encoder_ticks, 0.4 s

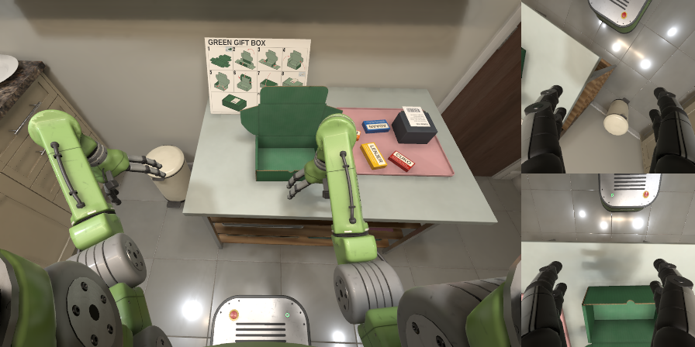R joints -6 -28 79 63 62 -151 -23, 447 -160 133, 0 0 -100, -1 100 0, 126, tips 19 -74 146, 18 74 147, -18 74 146, -18 -74 146. L joints 32 -19 90 38 71 -144 -30, 455 365 159, 8 -22 -97, -49 84 -23, 126, tips 19 74 147, 18 -74 147, -18 -74 146, -18 74 146. Torso joints 734. Base. Head 0 57. Camera 101 3 767, 54 0 -84, 0 -100 0
1984,1729,2943,2769,2757,332,1791,126,19,-74,146,18,74,147,-18,74,146,-18,-74,146,2410,1835,3069,2480,2859,405,1709,126,19,74,147,18,-74,147,-18,-74,146,-18,74,146,734,0,0,2048,2049,2700

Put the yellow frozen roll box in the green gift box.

1990,1734,2939,2767,2759,333,1785,126,19,-74,146,18,74,146,-18,73,147,-18,-74,146,2404,1834,3070,2480,2856,406,1714,126,19,74,147,18,-73,147,-18,-74,147,-18,74,146,734,41,-45,2048,2049,2700
